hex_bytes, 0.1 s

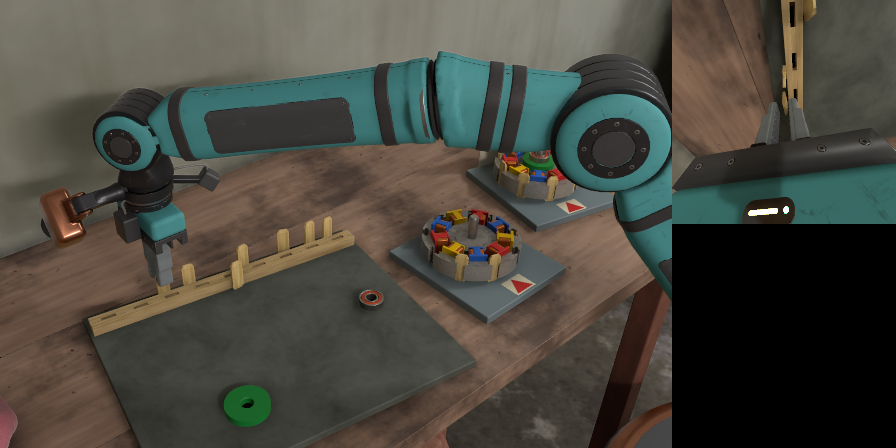R -245 650 813, 0 100 0, 62 0 -78, 15. Camera 710, 0 57 82, 100 0 0

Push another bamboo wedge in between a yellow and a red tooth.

800800800800800800DDF
